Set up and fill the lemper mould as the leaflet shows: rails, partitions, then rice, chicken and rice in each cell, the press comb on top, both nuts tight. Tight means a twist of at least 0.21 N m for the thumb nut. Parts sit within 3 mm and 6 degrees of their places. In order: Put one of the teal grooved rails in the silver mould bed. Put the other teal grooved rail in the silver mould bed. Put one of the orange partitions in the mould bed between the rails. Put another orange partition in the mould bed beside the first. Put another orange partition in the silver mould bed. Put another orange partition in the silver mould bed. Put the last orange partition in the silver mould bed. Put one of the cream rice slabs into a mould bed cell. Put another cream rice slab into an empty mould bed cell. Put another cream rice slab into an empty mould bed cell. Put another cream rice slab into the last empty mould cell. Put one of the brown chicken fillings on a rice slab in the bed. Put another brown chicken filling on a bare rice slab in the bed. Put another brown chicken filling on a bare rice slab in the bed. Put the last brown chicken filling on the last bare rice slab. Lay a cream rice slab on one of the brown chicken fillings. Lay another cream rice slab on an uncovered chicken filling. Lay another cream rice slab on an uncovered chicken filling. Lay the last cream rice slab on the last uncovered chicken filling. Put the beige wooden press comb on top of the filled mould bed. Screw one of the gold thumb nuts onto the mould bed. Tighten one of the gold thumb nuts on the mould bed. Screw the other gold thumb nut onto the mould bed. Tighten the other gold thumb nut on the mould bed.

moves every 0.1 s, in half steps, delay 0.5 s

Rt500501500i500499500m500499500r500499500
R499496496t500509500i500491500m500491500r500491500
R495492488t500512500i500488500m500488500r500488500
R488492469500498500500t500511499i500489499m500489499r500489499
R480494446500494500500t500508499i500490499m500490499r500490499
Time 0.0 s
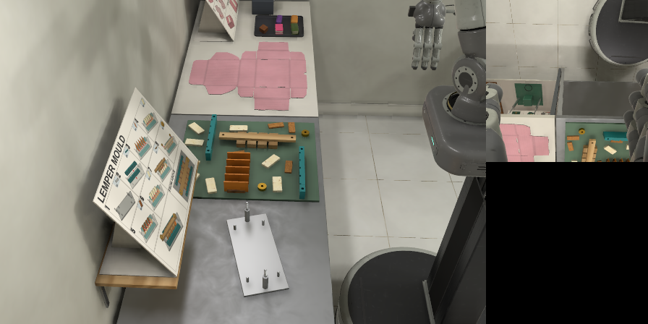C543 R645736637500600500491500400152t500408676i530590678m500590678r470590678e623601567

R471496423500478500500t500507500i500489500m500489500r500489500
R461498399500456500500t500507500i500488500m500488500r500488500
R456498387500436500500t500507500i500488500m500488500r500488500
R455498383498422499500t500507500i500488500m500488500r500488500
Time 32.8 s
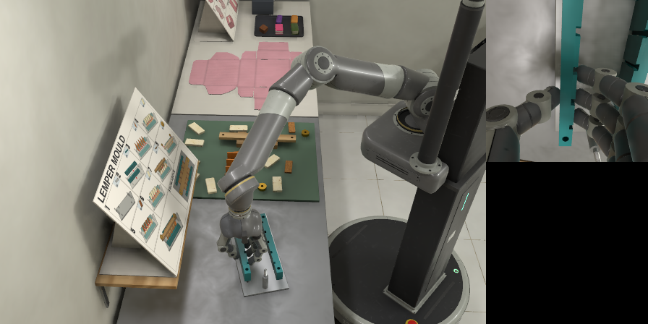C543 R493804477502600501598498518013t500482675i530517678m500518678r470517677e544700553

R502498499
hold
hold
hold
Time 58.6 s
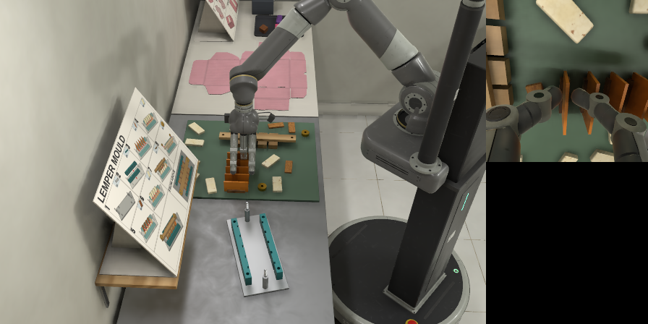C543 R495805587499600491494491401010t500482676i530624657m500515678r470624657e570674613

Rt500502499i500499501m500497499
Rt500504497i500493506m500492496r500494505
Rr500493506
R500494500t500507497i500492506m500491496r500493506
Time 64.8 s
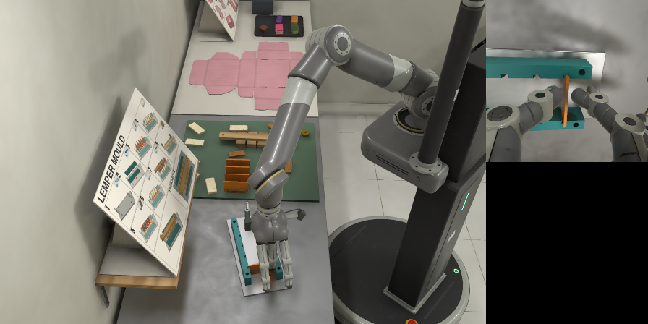C543 R511800471501599489519489402010t500483676i530608669m500515678r470609669e553682553

R474484617501508498500
R476488618502508499500r500501499
R475492620502510499500
R475496620502510499500
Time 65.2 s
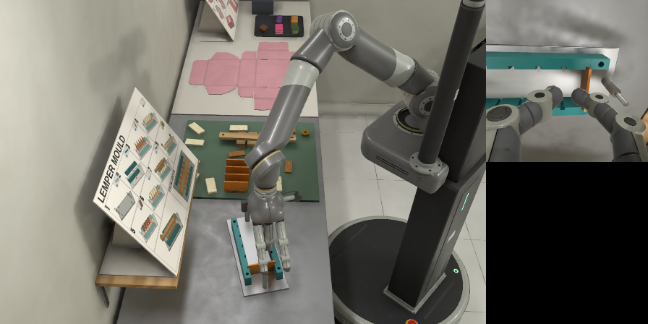C543 R508791486501599489517489402010t500482676i530623659m500516678r470622659e557675564

R476498618502510499500
R474500617502510501500
R476502618502510501500
R475506620501512498500
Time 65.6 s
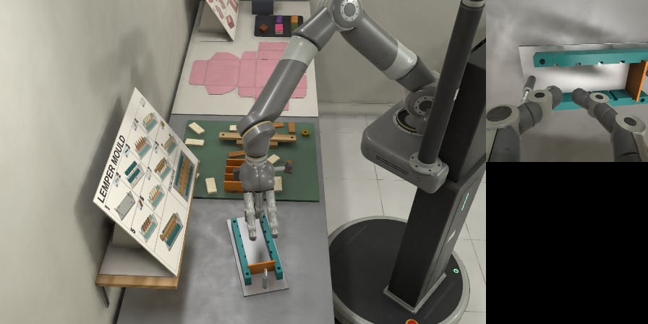C543 R503789512500599490511490401010t500482676i530625657m500516678r470624657e562669579

R475508620501510498500
R473512619502508499500e507512554
R475514614502508501500
R480518598502506501500
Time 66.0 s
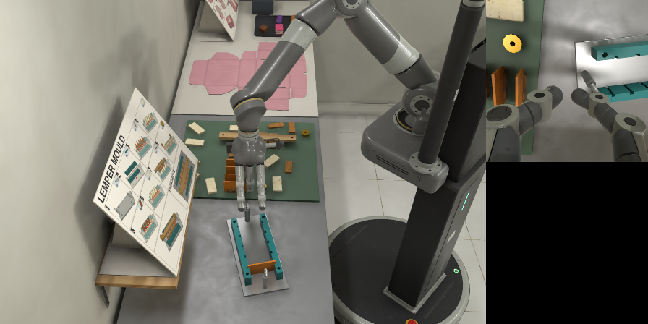C543 R497789539500600490503490401010t500482676i530625657m500516678r470624657e567667592

R485520579502504501500
R491520554
R493518531
R496512513
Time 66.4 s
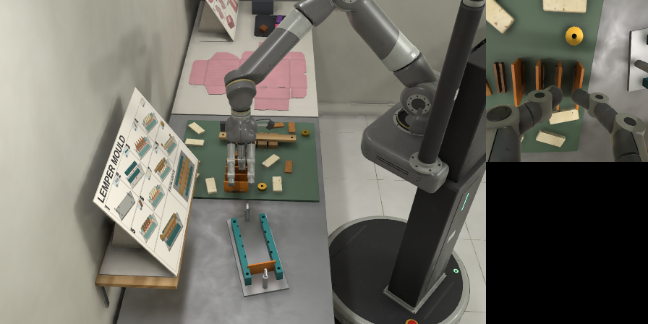C543 R491792568500600491495491401010t500482676i530625657m500516678r470624657e569669603

hold
R500500500500500500500
hold
hold
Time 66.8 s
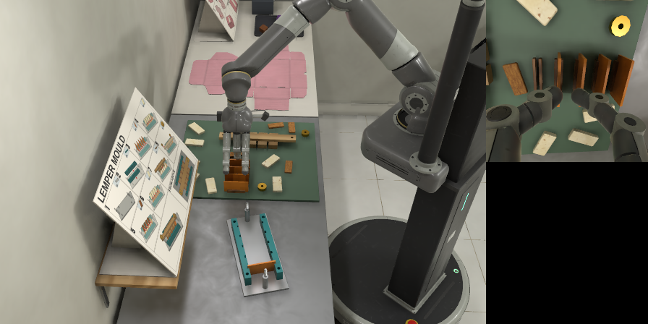C543 R489795577500600491494491401010t500482676i530625657m500516678r470624657e568672609

R502512501
R502524501
R502532501
R502530501
R500524500
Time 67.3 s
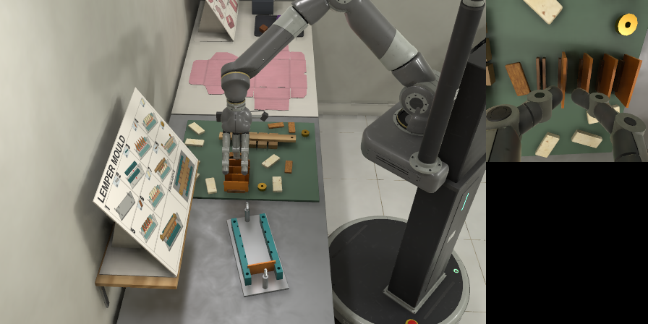C543 R489796578500600491494491401010t500482676i530625657m500516678r470624657e568673609

R500516500
R500508500
hold
hold
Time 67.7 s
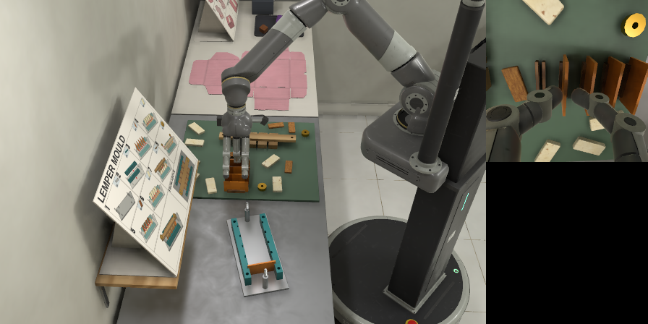C543 R489802578500600491494491401010t500482676i530625657m500516678r470624657e566676610

Rt500505500m500495500
Rt500506500m500494500
Rt500506500
Rt500506499m500494499
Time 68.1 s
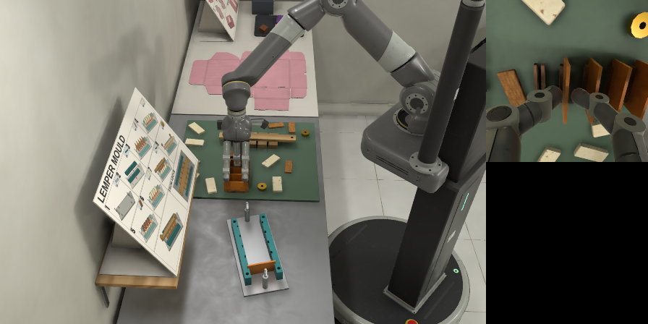C543 R489804578500600491494491401010t500482676i530625657m500516678r470624657e565677610

Rt500503498i500499501m500495497r500499501
Rt500505497i500495504m500491496r500494505
R500498500i500492507r500493506
R500490500t500506498i500492507m500491497r500492506
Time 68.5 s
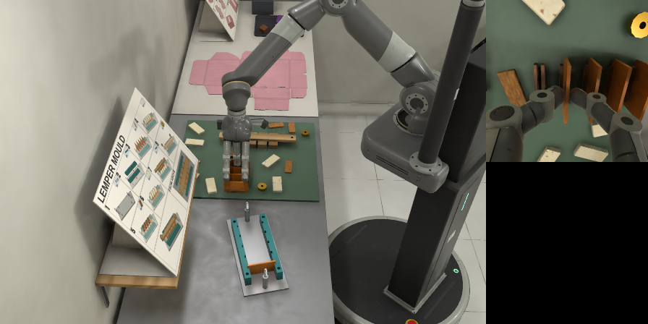C543 R489804578500600491494491401002t500486677i530625657m500512679r470624657e565677610

R501476498i500492506r500492506
R501454496i500494505r500492506
R501436488i500495503r500492505
R506430458i500495504r500492505
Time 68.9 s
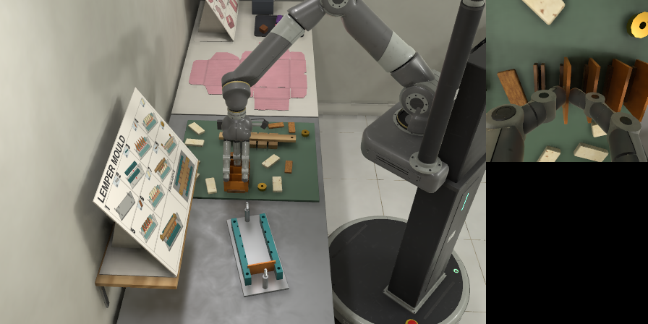C543 R489804578500600491494491401000t500488676i530620661m500511678r470620660e565677610

R512434424501496498500r500492505
R515446398501494496500i500495503r500493504
R516460388500494494500i500499500r500494504
R518472382500492494500
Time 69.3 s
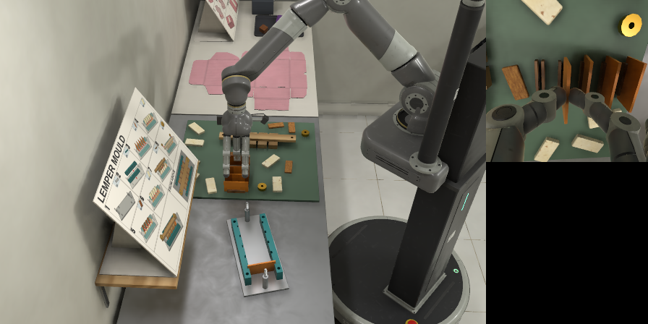C543 R489795577499600491494491401000t500488676i530612667m500510678r470611667e568672608

R518480382499490496500i500498501
R518488380499488496500i500495503
R518494380500488494500
R517500380500488494500
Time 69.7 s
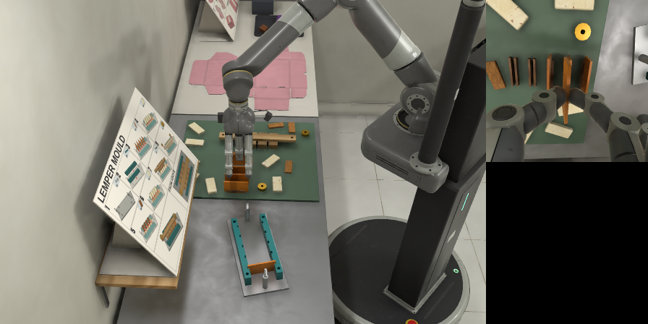C543 R493782553502600491498491400000t500488676i530607670m500510678r470602673e570666599

R517504380499490496500
R518506380499490496500
R518510380499490496500
R518518382499490496500e468542432
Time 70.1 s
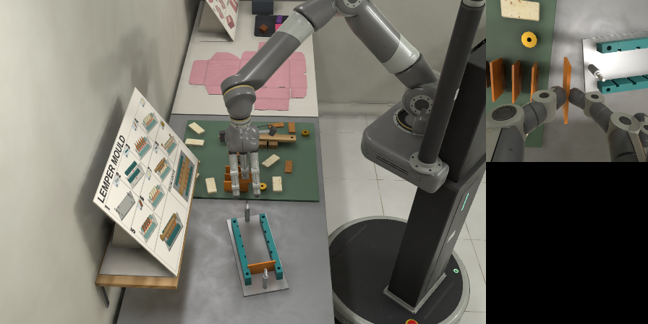C543 R496780530507599492506492401000t500488676i530604672m500510678r470601674e564668587

R517524386501492498500e470546431
R516528403501494498500
R512530424
R507530454
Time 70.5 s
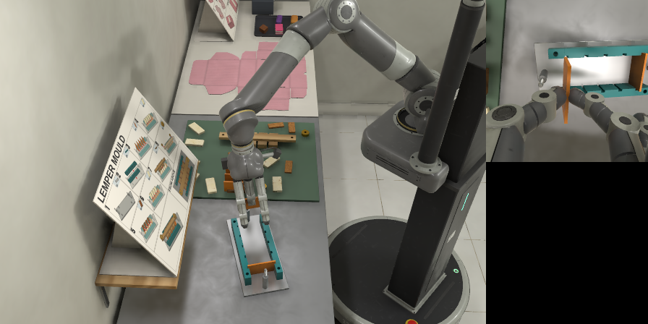C543 R500781504511599493513491401000t500488676i530603673m500510678r470600674e557674572

R503526476
R502516492
R501504498
hold
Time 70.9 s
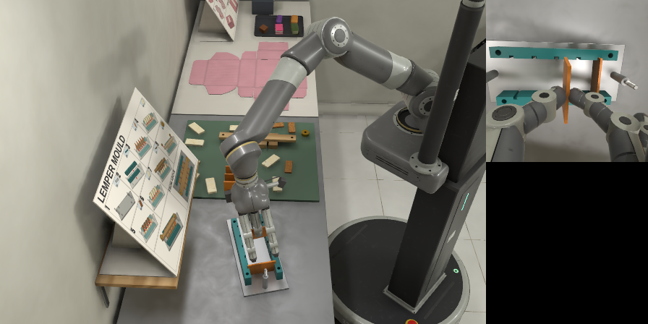C543 R503788482514599495518492402000t500488676i530603673m500510678r470600674e552684558

hold
R499506504496498499500
R496514505492498498500
R496518505
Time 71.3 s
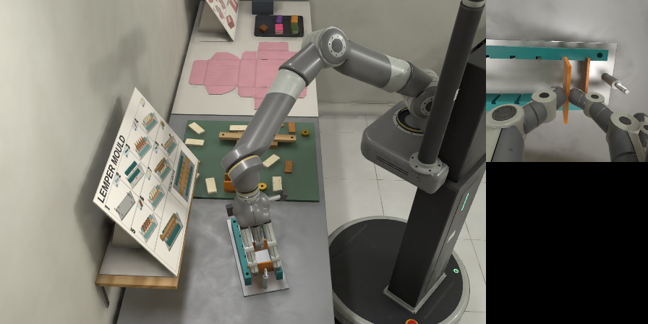C543 R504791479514599494517492402000t500488676i530603673m500510678r470600674e551686555

R498516501
R497514497
R496516499
R502520501498500506500
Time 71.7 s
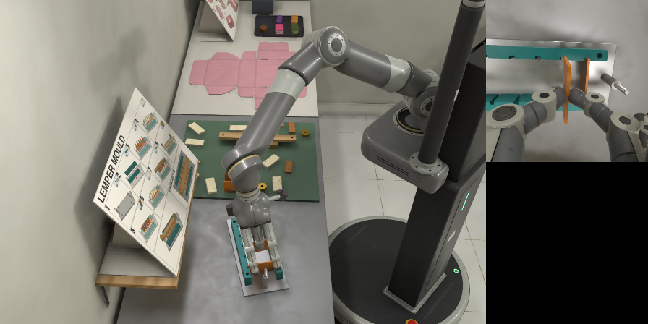C543 R504793479514599491518489402000t500488676i530603673m500510678r470600674e550687557

R508526502496500513500
R510528503497500518500
R508526502498500514500
R506520500498500508500
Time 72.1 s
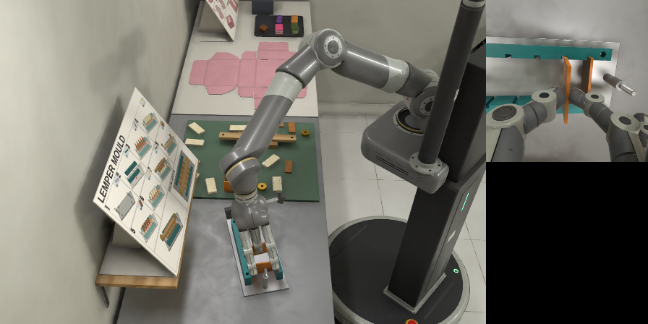C543 R503796479515599491518488402000t500488676i530603673m500510678r470600674e548689557

R502514501
hold
hold
hold
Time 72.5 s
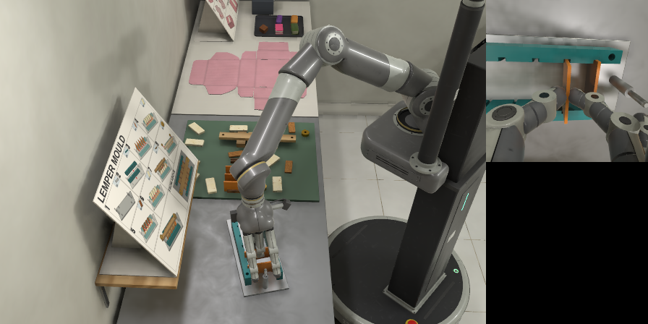C543 R504802479504599489519488403000t500488676i530603673m500510678r470600674e550686558

Rt500504498i500499500m500493497
R499498502t500501499m500498499
R499496502t500499500i500501500m500501500
R502492501t500498500i500501500m500502500
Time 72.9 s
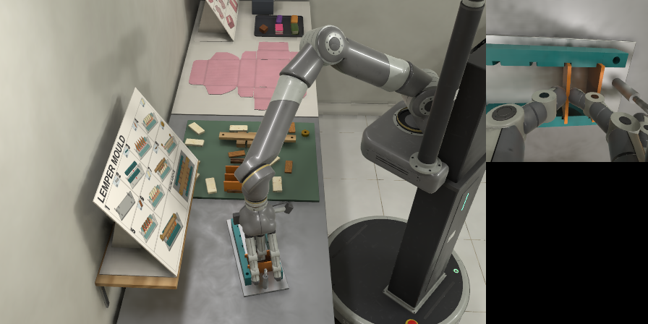C543 R504804479503599488519488403000t500488676i530603673m500510678r470600674e550686558

R502490501t500497500m500503500
R500486500t500496500m500504500
R500480500t500496500i500510493r500512493
R499474502i500513491r500516490
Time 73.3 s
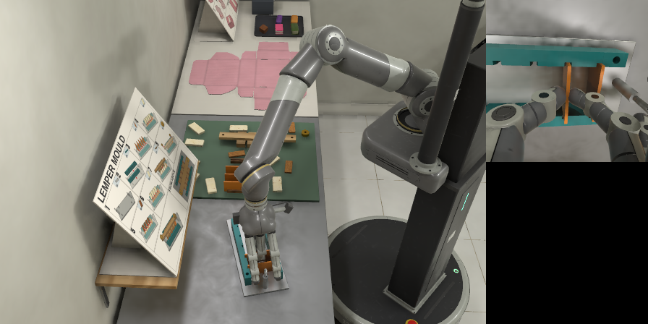C543 R504804479503599488519488403001t500487676i530602673m500511679r470600674e550686559

R498462514i500514490r500516490
R494450534i500513490r500512491
R489448566502504501500i500510492m500500499r500509492
R483454595502506501500r500505496
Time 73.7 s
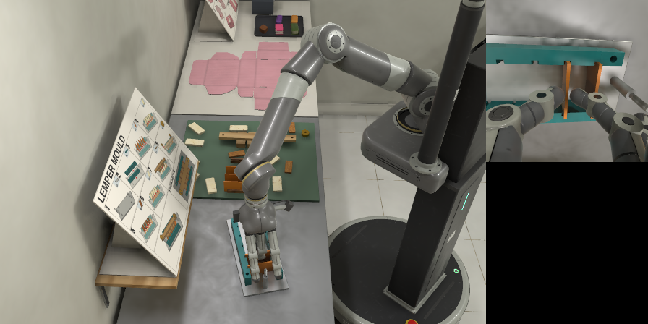C543 R504801479503599488519488403009t500483676i530604672m500515679r470602673e551685559

R481466609500508500500r500505496
R479476615501510498500
R480484617502512499500i500501499r500504496
R480490617502512499500e521482563
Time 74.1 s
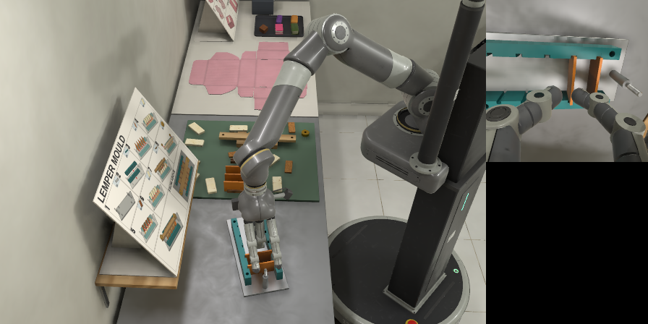C543 R503791487502599489518489402011t500482676i530621660m500516679r470619662e555678565

R480496617502512499500e520488560
R478502619502512501500e520492554
R478506617502512501500e518496551
R478510617502512501500
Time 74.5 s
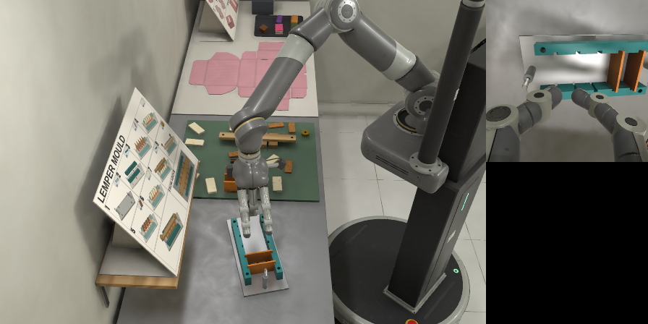C543 R498785512501599489511489401011t500482676i530624657m500516678r470623659e561670580

R478518619502512499500
R479524613502510499500
R483528595502506501500
R487532573502504501500
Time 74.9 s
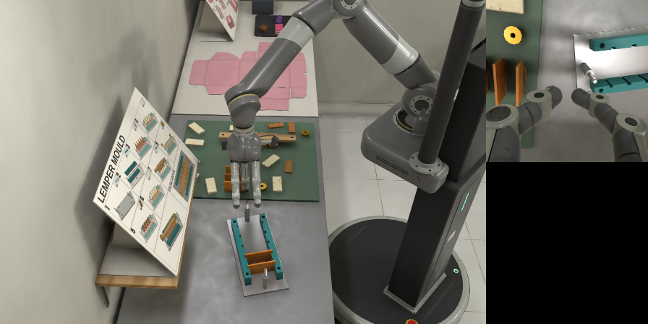C543 R494785538500599490502490401011t500482676i530624657m500516678r470624657e566668593

R493532546
R495528524502502501500
R499516510
hold
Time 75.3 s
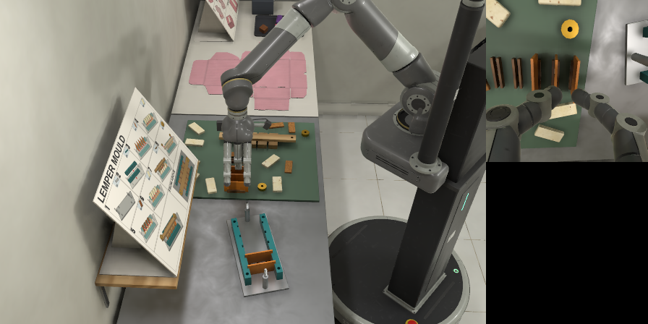C543 R490790562500600490495490401011t500482676i530624657m500516678r470624657e567670603

hold
hold
R500512500
R501526502500502500500
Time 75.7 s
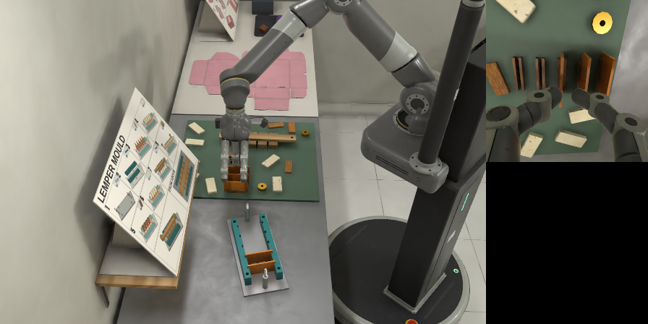C543 R488796569500600491494491401011t500482676i530624657m500516678r470624657e566673605

R501532502
R500530500500502500500
R500524500
R500516500
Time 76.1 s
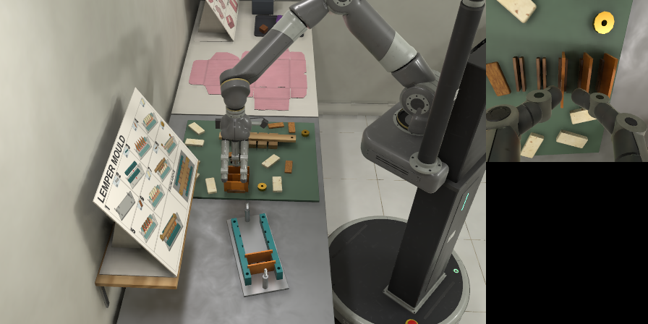C543 R488797569499600491494491401011t500482676i530624657m500516678r470624657e565674605

R502508501
hold
R500500500
hold
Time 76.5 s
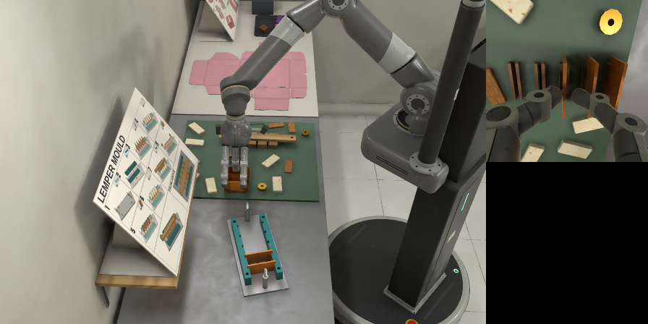C543 R488803569500600491492491401011t500482676i530624657m500516678r470624657e563677606

Rt500505499m500496500
Rt500506499
Rm500496500
Rt500505500m500495500
Rt500504500
Rt500501500i500500501m500497499
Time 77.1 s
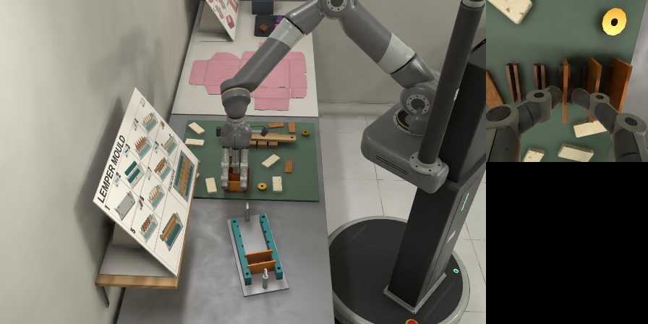C543 R489804569499600491492491401011t500482676i530624657m500516678r470624657e562677606

Rt500503498i500494505m500493496r500495505
Ri500493506r500493506
Rt500506498i500490508m500492497r500493506
R500490500i500495504r500492506
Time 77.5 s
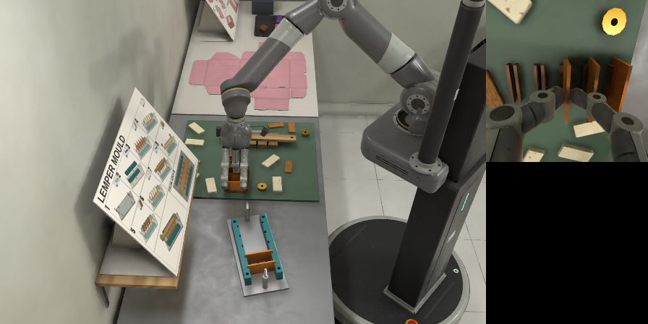C543 R489804569499600491492491401001t500487676i530624657m500512678r470624657e563677606

R500476500i500498502r500492506
R501456498t500505498r500492506
R503438490r500492505
R507430462500498500500
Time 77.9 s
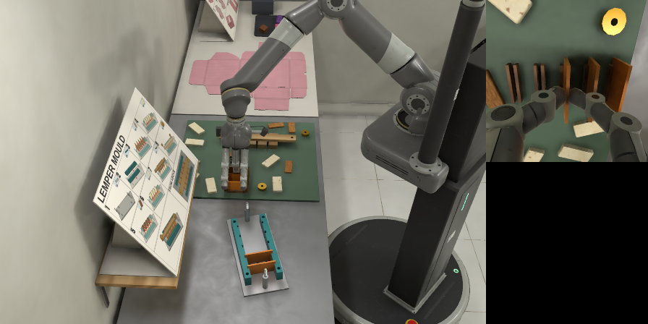C543 R489804569499600491492491401000t500487675i530614666m500511677r470619662e562677606

R511430433501494498500i500499501r500496503
R515442406499492496500r500495503
R516458394500492494500
R520472389500490494500r500499500
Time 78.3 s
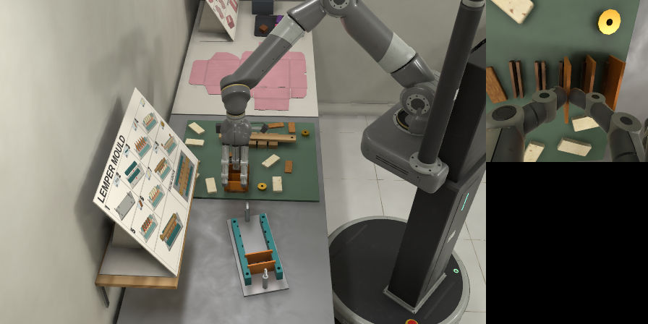C543 R489795568499600491492491401000t500488676i530612668m500511678r470610669e566672605

R519482385500486494500r500499500
R519492385500486494500
R519498385500486494500r500497501
R519504385500486494500
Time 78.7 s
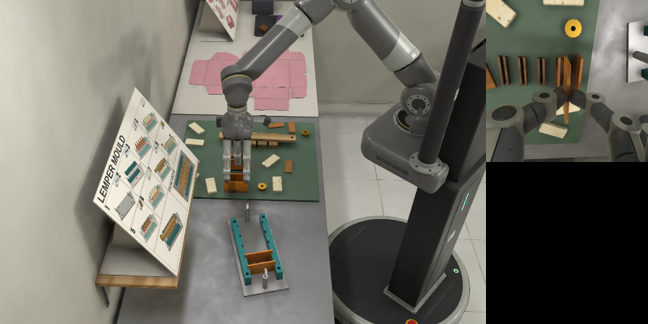C543 R491784553501600491497491400000t500488676i530611668m500511678r470605672e568667596

R519510385500486494500
R519518387499488496500e466536440
R519524391499490496500e467540440
R516530409501492498500e473538444
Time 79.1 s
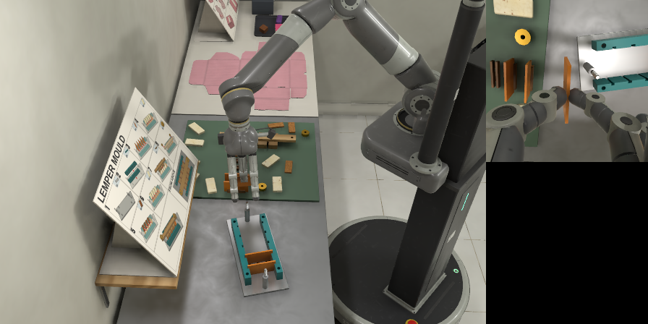C543 R495780528507599492506492401000t500488676i530610669m500511678r470602673e562670584

R512534431500494500500
R509532457
R504526478
R500514494
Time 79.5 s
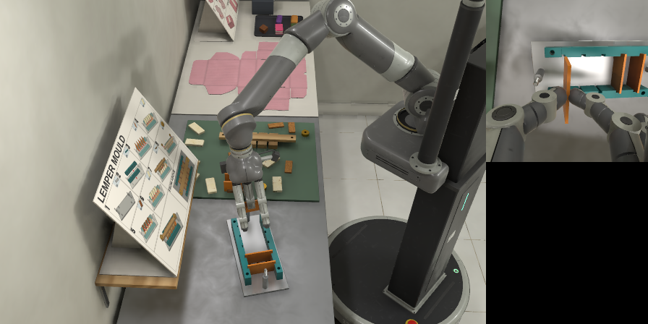C543 R500783502512599493515491402000t500488676i530610669m500511678r470600673e554678570

R501504498
hold
hold
R499506504499502498500
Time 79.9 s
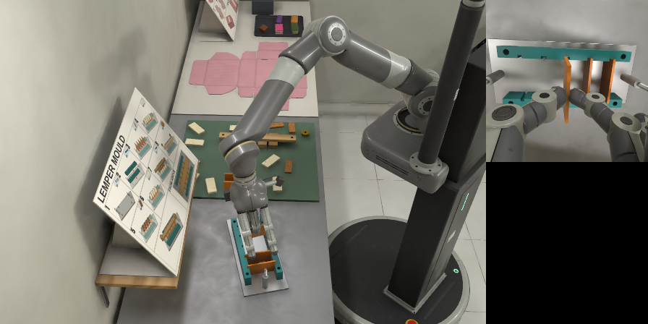C543 R502790489513599494519492402000t500488676i530610669m500511678r470600673e551683562

R498512508497502497500
R496514505
R496514501498502499500
R494516498
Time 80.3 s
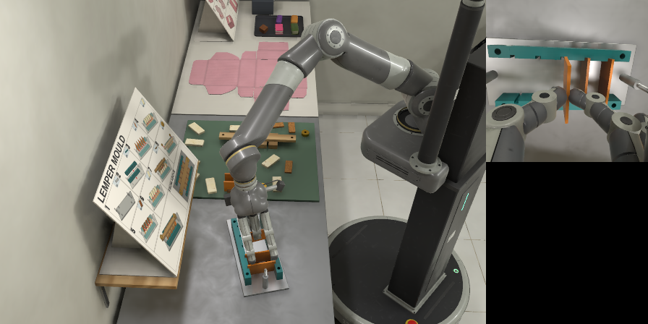C543 R502792488513599494519491402000t500488676i530610669m500511678r470600673e551684562

R496516501499500502500
R502520501498500508500
R510524503498500514500
R510528503497500516500
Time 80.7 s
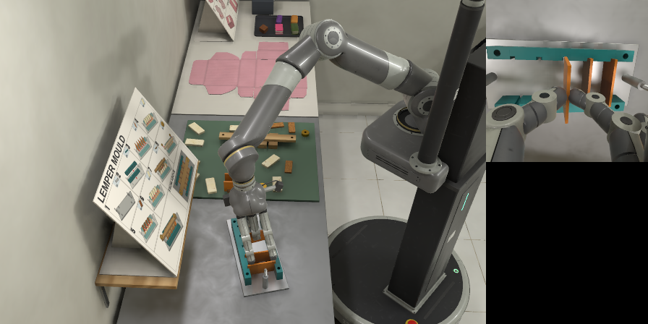C543 R501794489514599492517489402000t500488676i530610669m500511678r470600673e549686563

R508528502496500513500
R506520502498500508500
R504512501
hold
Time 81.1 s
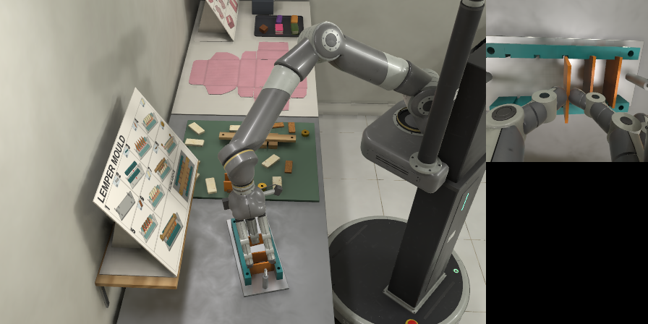C543 R502799489509599491517490402000t500488676i530610669m500511678r470600673e549685564

R500502500
hold
hold
Rt500503499m500494498
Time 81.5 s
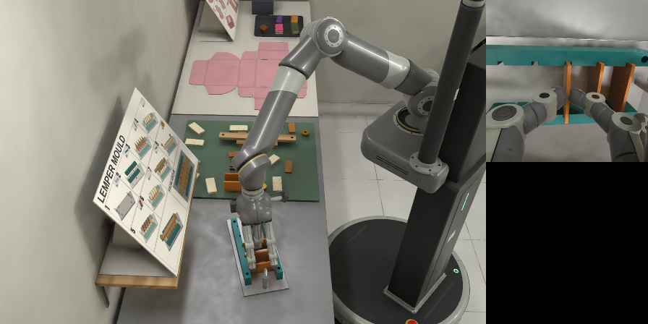C543 R502804489503599490518489402000t500488676i530610669m500511678r470600673e550684565

R502498501t500501499m500498499
R502494501t500499500i500501500m500501500
R500492500t500498500m500502500
R500490500t500497500m500503500
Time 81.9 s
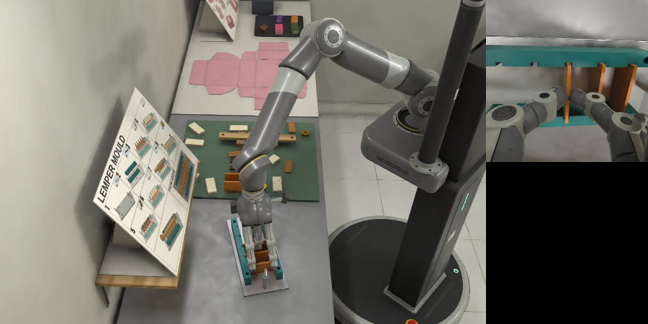C543 R502804489503599490518489402000t500488676i530610669m500511678r470600673e550684565

R500486500t500496500m500503500
R500480500r500503498
R501476504t500497500i500508494r500513492
R502476528i500511492r500515491
R506478556500502500500i500512491r500514491
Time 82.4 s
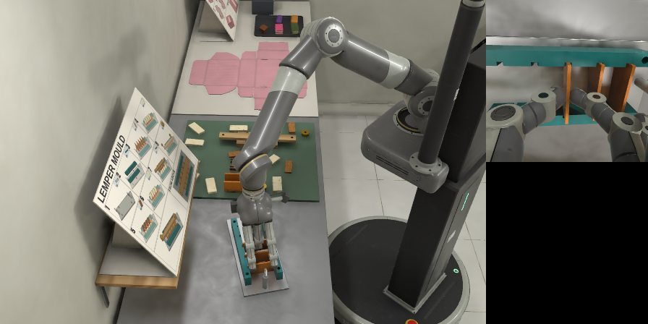C543 R502803489503599490518489402004t500486676i530610669m500513678r470600673e551684565

R508482588500506500500i500508493r500511492
R505486610500510500500r500509493
R500492621502512501500i500503497r500507494
R493496623502514501500i500503497
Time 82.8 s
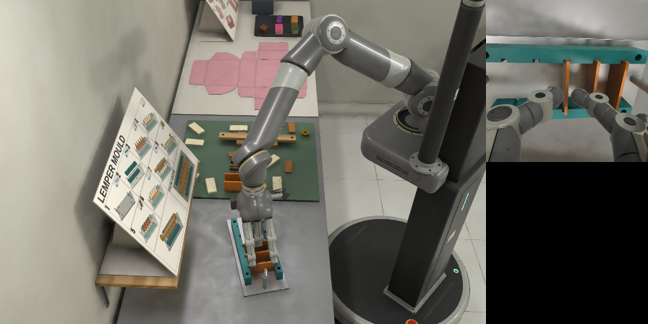C543 R503799490503599490518489402009t500483676i530613666m500515678r470607669e553680567

R482498620502516499500i500503497r500502498
R471500621502516499500i500503497
R459502617502516501500i500503497
R455502612502514501500i500503497r500501500
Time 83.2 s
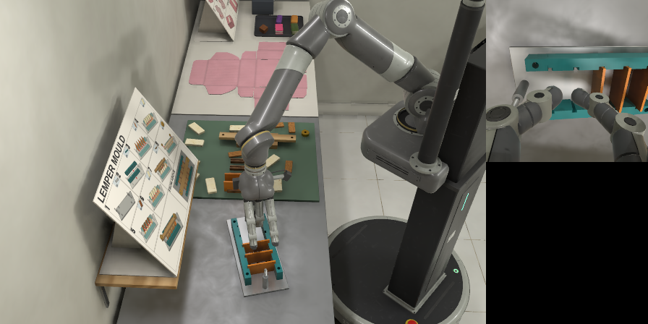C543 R504795514501599490512490401010t500482676i530620661m500516678r470622659e559672581

R455502595502510499500i500503497e498518543
R461502576502508499500i500503497
R470504554i500504497
R480504534
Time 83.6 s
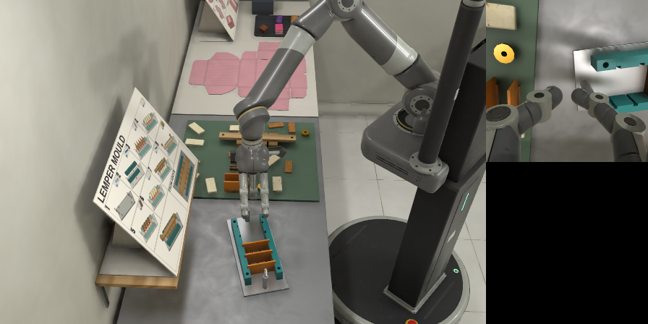C543 R498795540500600490500490400010t500482676i530619662m500516678r470624657e564670593

R489502516
Ri500505496
Ri500505496
Ri500504496
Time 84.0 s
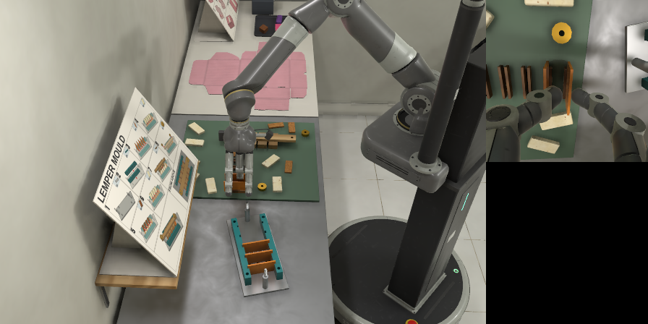C543 R489796558500600491494491401010t500482676i530616664m500516678r470625657e564673601

R502502501
R501512502i500503497
R501524502499502502500i500503497
R499532502
